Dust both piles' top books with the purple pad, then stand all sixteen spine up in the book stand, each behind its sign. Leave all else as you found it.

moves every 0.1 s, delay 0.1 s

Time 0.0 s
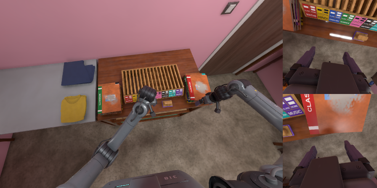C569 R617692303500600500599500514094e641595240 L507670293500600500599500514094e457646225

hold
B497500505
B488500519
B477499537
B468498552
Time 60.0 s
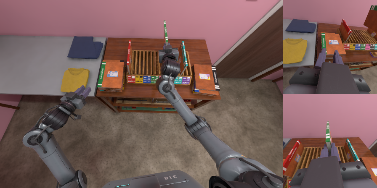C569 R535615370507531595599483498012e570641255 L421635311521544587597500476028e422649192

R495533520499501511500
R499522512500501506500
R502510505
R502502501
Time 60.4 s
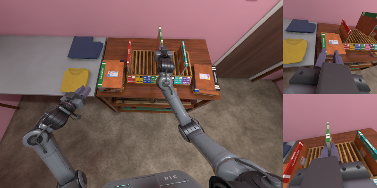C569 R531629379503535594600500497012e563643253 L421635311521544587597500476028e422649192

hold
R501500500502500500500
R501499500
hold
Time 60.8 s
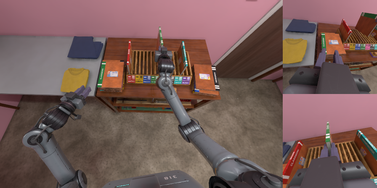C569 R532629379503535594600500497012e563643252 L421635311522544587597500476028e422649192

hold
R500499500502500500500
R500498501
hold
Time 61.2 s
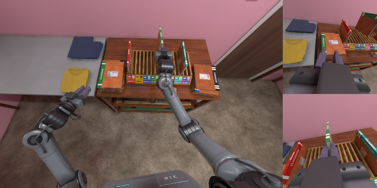C569 R532629379503534594600500497012e563643252 L421635311522544587597500476028e422649192

hold
hold
hold
R500508498502500500500
R500518495505500500500
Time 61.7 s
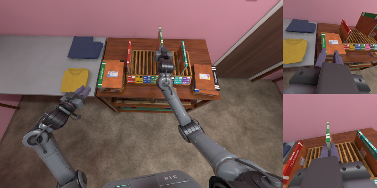C569 R532629379503534594600500497012e563643252 L421635311522544587597500476028e422649192

R500524486509500500500
R500525478513500500500
R500527475516500499500
R499526475515500499500
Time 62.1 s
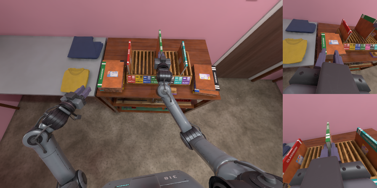C569 R532639373503522597600500497012e566647242 L421635311522544587597500476028e422649192

R499518476509500500500
R499509478503500500500
R499512490
R500521502498500500500
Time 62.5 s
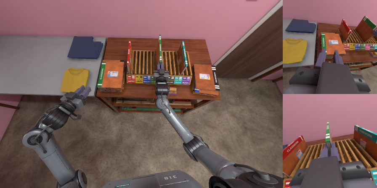C569 R532647363503508600600500497012e570650230 L421635311522544587597500476028e422649192

R500528509495500500500
R500528511495500500500
R501516507
R501503503
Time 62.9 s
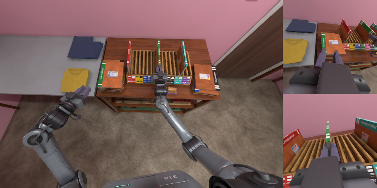C569 R532659365503514599600500497012e568650232 L421635311521544587597500476028e422649192

hold
R500500500
R500500500501500500516
hold
R500500499
R500500498
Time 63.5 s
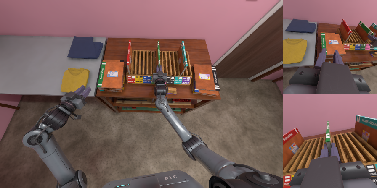C569 R532660366503514599600500497012e568650232 L421635311522544587597500476028e422649192

hold
R500500497
R500500497
R500499496
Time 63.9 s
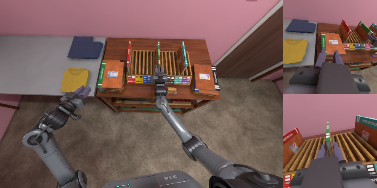C569 R532660365503514599600500497028e568650231 L421635311522544587597500476028e422649192

R500499494
R499498489
R500497484
R507496475499501503500
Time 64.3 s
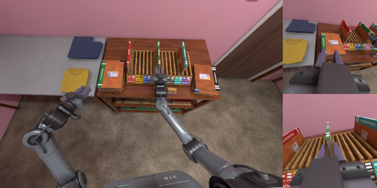C569 R531659362503513599600500497028e568651228 L421635311522544587597500476028e422649192

R514493470497502506500
R524491477495504510500e515501478
R532490489494505514500
R536490498494505516500
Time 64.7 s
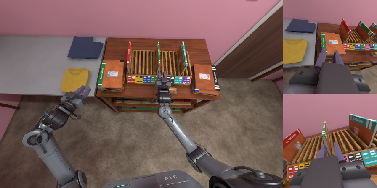C569 R537656351505518598599509494028e573651219 L421635310522544587597500476028e422649193

R536491500494505516500
R536491499493506515500
R536491499493506515500
R536492499494505516500
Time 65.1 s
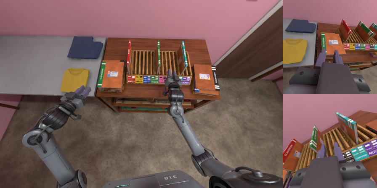C569 R553652350507529595594531483028e579651215 L421635311522544587597500476028e422649192

R536492499494505516500
R536492499494505516500
R536493500494506516500
R537496499495506516500
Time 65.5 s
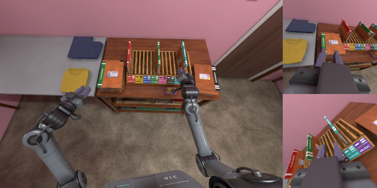C569 R569648350506540592582551472028e583650214 L421635311522544587597500476028e422649192

R538498499496505516500
R540501498496505516500
R541504498497505517500
R542508498498505517500
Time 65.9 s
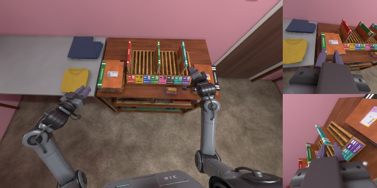C569 R587647349503547588564566462028e581651216 L421635311522544587597500476028e422649192

R542513498500506517500
R543518497502506516500
R543524497504506515500
R542527497505506513500
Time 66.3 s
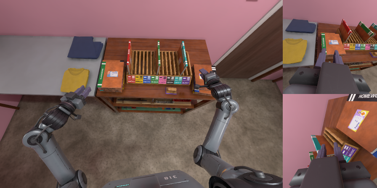C569 R606653348499547588541580457028e581650220 L421635311522544587597500476028e422649192

R541528497506505513500
R539529497506505513500
R535529496505506512500
R523528493502505512500
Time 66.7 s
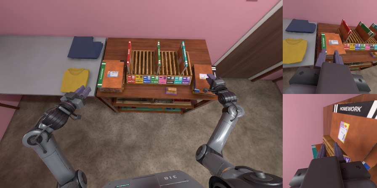C569 R624665347497539592520590462028e584650221 L421635311522544587597500476028e422649192

R510527492500504512500
R503521494500503509500
R500515497
R500507500
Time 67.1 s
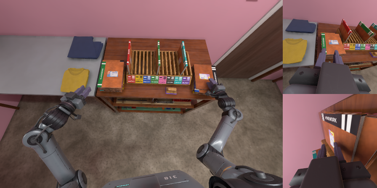C569 R630676344496536593502593464028e585649222 L421635311522544587597500476028e422649192

R500502500499500500500
hold
hold
R500503493
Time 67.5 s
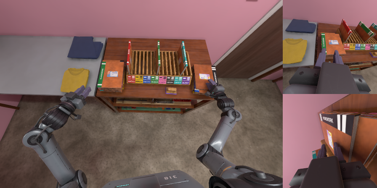C569 R630678344496536593501593464027e585649222 L421635311522544587597500476028e422649192

R499503485
R497503475
R495503469
R495503470
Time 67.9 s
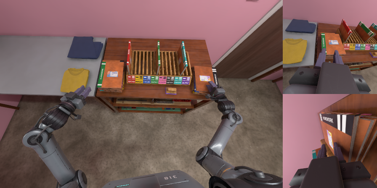C569 R630678338497536593501593464027e583650217 L421635311522544587597500476028e422649192

R497502475
R497495482
R500488487
R509489480503500500500
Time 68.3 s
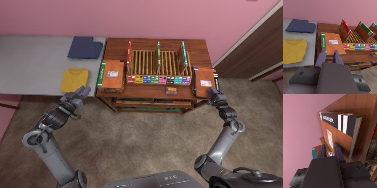C569 R629677327497537593501593463028e580651209 L421635311522544587597500476028e422649192

R518496469506500500500
R521501462506500500500
R520503463507500500500
R515511473512499501500
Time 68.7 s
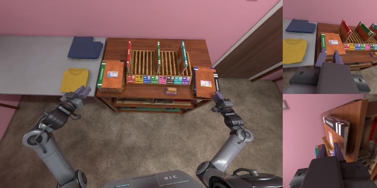C569 R635674315497531595501595469028e581649201 L421635311522544587597500476028e422649193

R510519483516499501500
R505522495518500500500
R502520505517500500500
R502511517510501501500
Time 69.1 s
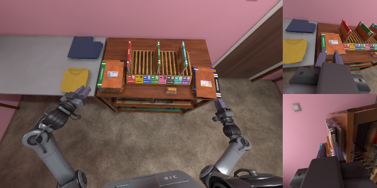C569 R640682307496509599501600491028e585648199 L421635311522544587597500476028e422649193

R504503524503501500500
R502500521
R501500513
R501500506
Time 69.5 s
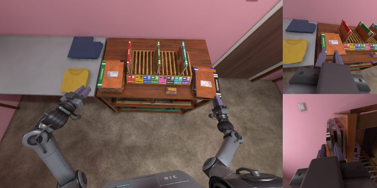C569 R641684315496500600500600500028e590648207 L421635311521544587597500476028e422649192

hold
hold
hold
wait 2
R499501499
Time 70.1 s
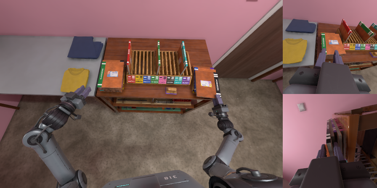C569 R641684317496500600500600500028e590648208 L421635311522544587597500476028e422649192

hold
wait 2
R500500500500500500472
hold
hold
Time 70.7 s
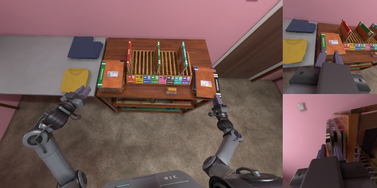C569 R641685316496500600500600500028e590648208 L421635311522544587597500476028e422649192

hold
hold
hold
R500498501
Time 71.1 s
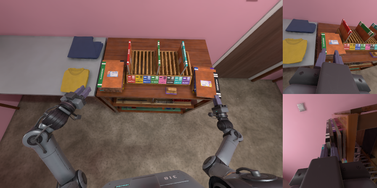C569 R641685316496500600500600500012e590648208 L421635311522544587597500476028e422649192

R500490501
R499478502501500498500
R494463506503500494500
R488451511505500490500
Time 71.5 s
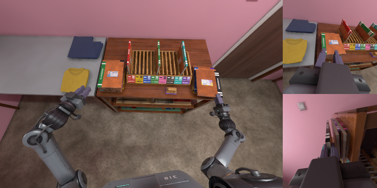C569 R641680317496502600502600498012e588649207 L421635311521544587597500476028e422649192

R485447513505500487500
R485447514505500486500
R485447514506500486500
R484448514506500486500
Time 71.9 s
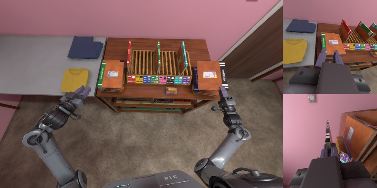C569 R635659322497499600521598502012e580650205 L421635311521544587597500476028e422649192

R482449515504500485500
R479452517503500485500
R474455519502499484500e494502512
R471459521501499484500
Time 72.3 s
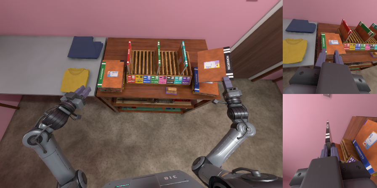C569 R627637328496496600543590505012e577651207 L421635311521544587597500476028e422649192

R467464524500498483500
R465468525499498483500
R462473526497498483500
R460478526496498483500
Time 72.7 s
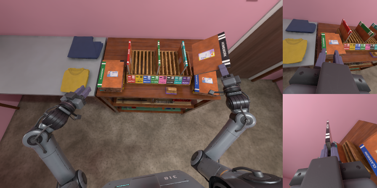C569 R610620340494502600568574503012e577651214 L421635311521544587597500476028e422649192

R459482527496498484500
R457486528495498484500
R457490528494497484500
R458493528493497485500
